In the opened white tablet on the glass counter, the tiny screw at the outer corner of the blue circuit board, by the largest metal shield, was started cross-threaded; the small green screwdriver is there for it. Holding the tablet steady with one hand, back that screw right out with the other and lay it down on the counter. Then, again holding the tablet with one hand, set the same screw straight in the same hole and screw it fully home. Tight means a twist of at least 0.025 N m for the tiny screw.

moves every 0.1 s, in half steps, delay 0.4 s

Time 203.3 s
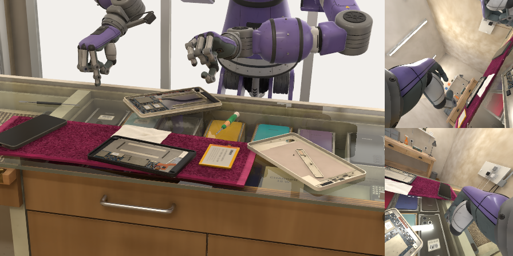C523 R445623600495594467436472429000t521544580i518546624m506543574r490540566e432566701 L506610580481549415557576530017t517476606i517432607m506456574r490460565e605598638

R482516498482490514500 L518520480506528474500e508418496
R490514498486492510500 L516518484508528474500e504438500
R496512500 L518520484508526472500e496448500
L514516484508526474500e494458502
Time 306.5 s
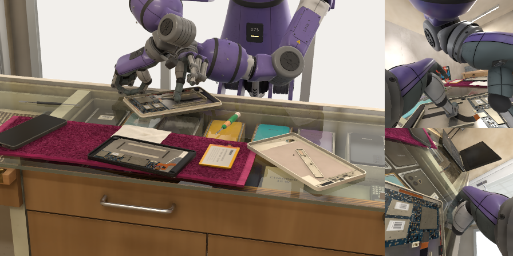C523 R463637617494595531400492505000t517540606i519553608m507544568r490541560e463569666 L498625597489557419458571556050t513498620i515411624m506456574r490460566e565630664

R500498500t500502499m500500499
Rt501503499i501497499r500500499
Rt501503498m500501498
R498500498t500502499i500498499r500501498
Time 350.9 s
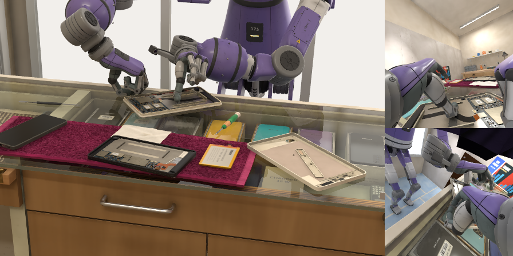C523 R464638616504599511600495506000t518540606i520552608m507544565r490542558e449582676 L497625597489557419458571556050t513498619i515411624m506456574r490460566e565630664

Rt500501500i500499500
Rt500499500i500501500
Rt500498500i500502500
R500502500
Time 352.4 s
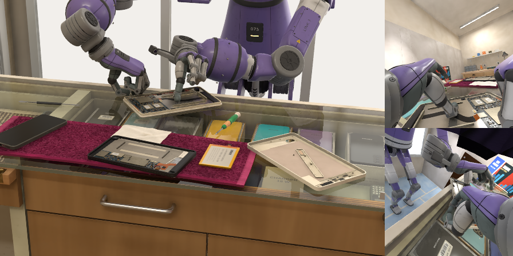C523 R464638616504599511600495506000t517537605i520555608m507544565r490542558e449582676 L497625597489557419458571556050t513498619i515411624m506456574r490460566e565630664

R500494500t500500501
R500494500i500501500m500499503r500499502
R498492500t499501500i499501500m500499506r500499505
R498492498i499501500m500500506r500499506
Rm500500506r500499505
R500498498m500500502r500499504
Rm500500502
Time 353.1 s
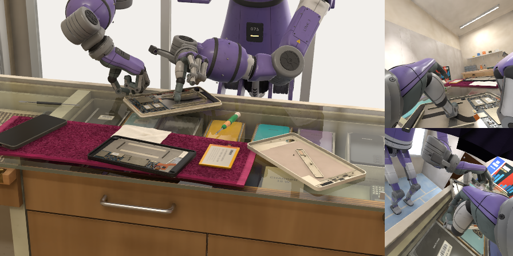C523 R464637616504599511600495506000t518537606i520555608m507544565r490542558e449581676 L497625597489557419458571556050t513498619i515411624m506456574r490460566e565630664

Rm500500502
R500500500500502498500
R500498498500516498500
R498494498500530500500e468486530
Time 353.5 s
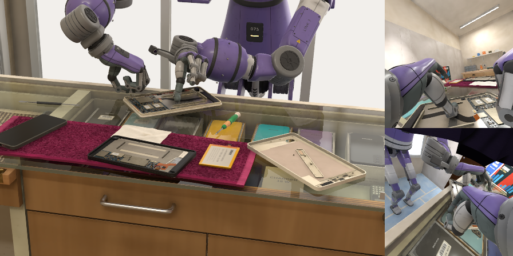C523 R464636616504599511600495506000t517538606i519556608m507543572r490540565e449581676 L497625597489557419458571556050t513498619i515411624m506456574r490460566e565630664

R498494498500538500500
R498498498498538500500
R498502496498538500500
R498502498498538498500
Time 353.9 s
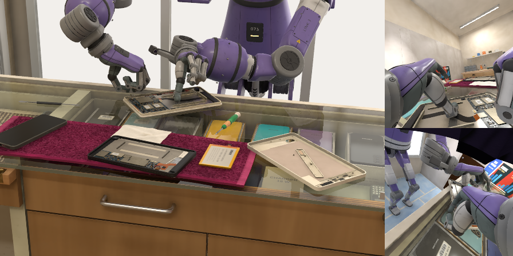C523 R464635615505599511600494501000t517538606i519556608m507543574r490540566e448581677 L497625597488557419458571556050t513498619i515411624m506456574r490460566e565630664

R500500498500538498500
R498500498500540500500
R498500496498540500500
R498500498498540500500e479484536
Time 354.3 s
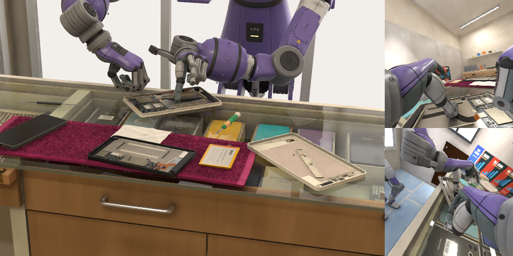C523 R464634615507599508596495474000t517538606i519556608m507543574r490540566e440579685 L497625597488557419458571556050t513498619i515411624m506456574r490460566e565630664

R498500498498538500500
R498500498498538500500
R500502498500538500500
R500500498500538500500
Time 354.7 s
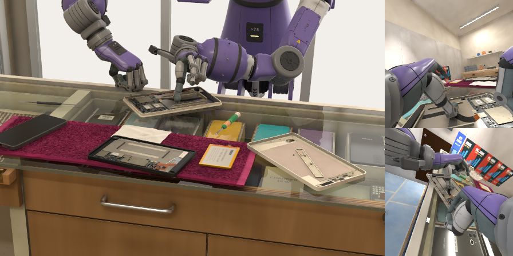C523 R464634614509599505585495448000t517538606i519556608m507543574r490540566e435578694 L497625597488557419458571556050t513498619i515411624m506456574r490460566e565630664

R500500498500538500500
R498500498498540500500
R498500498498540500500
R500500498500538500500e496478514
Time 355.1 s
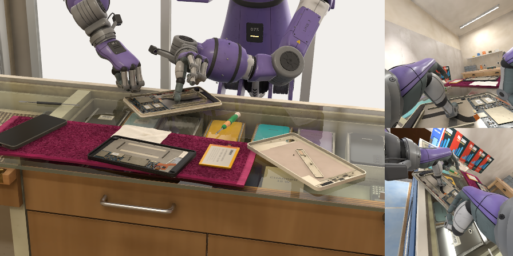C523 R464634614510599502568495427000t517538606i519556608m507543574r490540566e431575700 L497625597489557419458571556050t513498619i515411624m506456574r490460566e565630664

R500500498500538500500
R500500496500540500500
R500502498500538500500
R500502498500538500500
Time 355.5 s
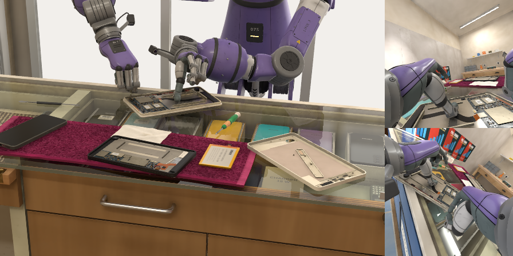C523 R464634613510600498544494410000t517538606i519556608m507543574r490540566e430573705 L497625597489557419458571556050t513498619i515411624m506456574r490460566e565630664

R498500498500540500500
R498498496500540500500e504488494
R500500496500540500500
R500502498500538500500
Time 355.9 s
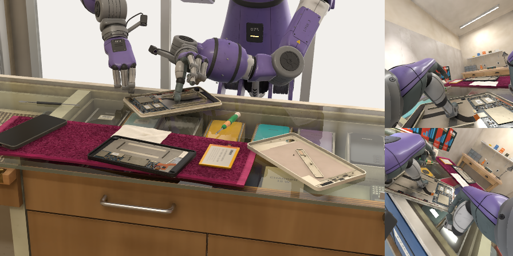C523 R464634613509600496518494402000t517538606i519556608m507543574r490540566e430569706 L497625597489557419458571556050t513498619i515411624m506456574r490460566e565630664

R500502498500540500500
R500500498500540502500
R502500498500540502500
R500502498502538500500
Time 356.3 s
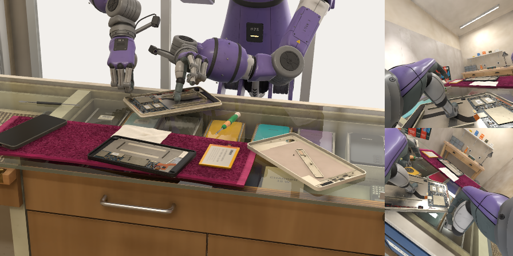C523 R463634612507600493490494401000t517538606i519556608m507543574r490540566e430567705 L497625597489557419458571556050t513498619i515411624m506456574r490460566e565630664

R500502498502538500500e516494470 Lt495510499
R500500500500540500500
R500500500500540500500
R500500500500538500500
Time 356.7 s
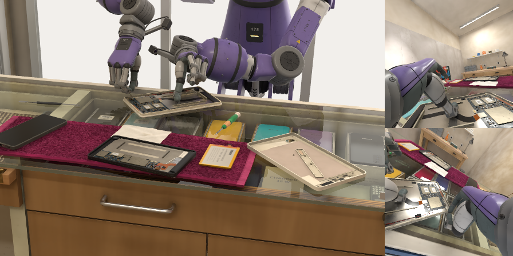C523 R463634612504600491463494408000t517538606i519556608m507543574r490540566e432567701 L497625597489557419458571556050t513498619i515411624m506456574r490460566e565630664

R500502500500538500500e522492468
R500502500500538500500
R500502500502538500500
R500502500502538502500
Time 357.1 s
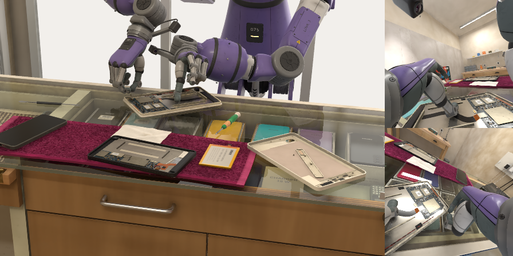C523 R463634612502600491438494422000t517538606i519556608m507543574r490540566e435566696 L497625597489557419458571556050t513498620i515411624m506456574r490460566e565630664

R502500498502538502500
R502500498500538500500
R500502500500538500500e526496470
R500502500500538500500
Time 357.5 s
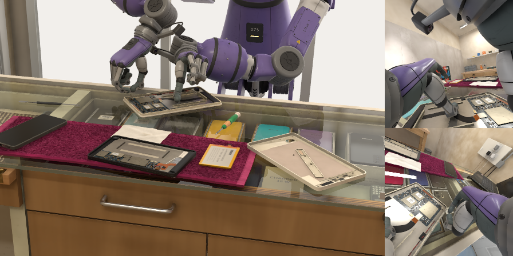C523 R463634613500600490419494442000t517538606i519556608m507543574r490540566e439566689 L497625597488557419458571556050t513498620i515411624m506456574r490460566e565630664

R500500498500540500500
R502502500502536500500
R500500500502522500500
R500500498500508500500
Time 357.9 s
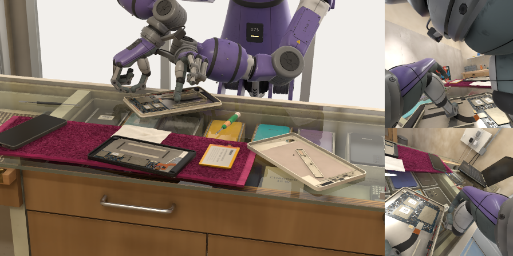C523 R463634613497600491406494467000t517538606i519556608m507543574r490540566e444566682 L497625597489557419458571556050t513499620i515411624m506456574r490460566e565630664

hold
hold
hold
hold
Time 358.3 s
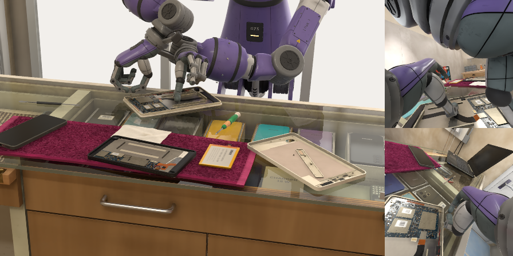C523 R464634613495600493401494490000t517538606i519556608m507543574r490540566e449567677 L497625597488557419458571556050t512499620i515411624m506456574r490460566e565630664

hold
R496502504498488500500
R494502508494476498500
R494502510492472498500
R494502510492472496500
R496502508492472496500e469494540
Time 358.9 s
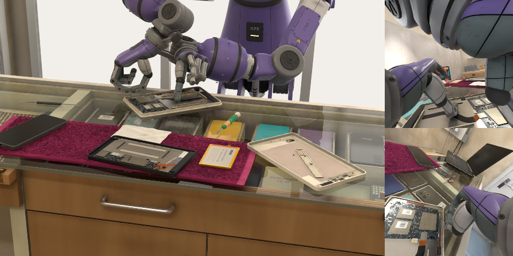C523 R464634613495600492401494490000t517538606i519556608m507543574r490540566e449567677 L497625597488557419458571556050t512499620i515411624m506456574r490460566e565630664

R494502510492470496500
R494502510492470496500
R494502508494472496500
R496502504496472496500
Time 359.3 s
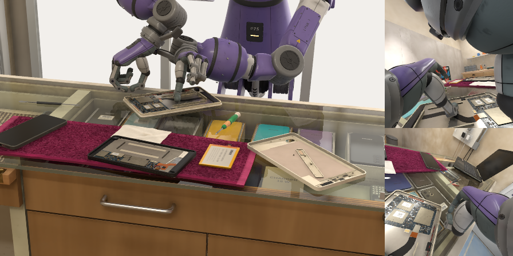C523 R463634615499599486405495471000t517538606i519556608m507543574r490540566e442567684 L497625597488557419458571556050t513499620i515411624m506456574r490460566e565630664

R498500500498472498500
R498500500500472500500
R498500498500472500500
R498504498
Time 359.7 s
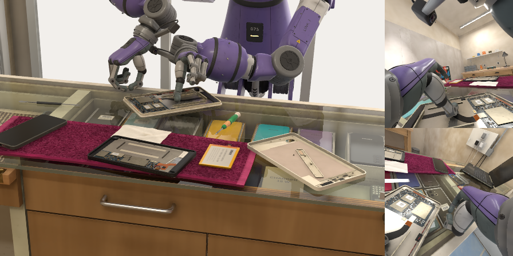C523 R462635616505598482413495451000t517538606i519556608m507543574r490540566e436567693 L497625597488557419458571556050t513498620i515411624m506456574r490460566e565630664

R500506498500494498500
hold
R500504500
R498504500
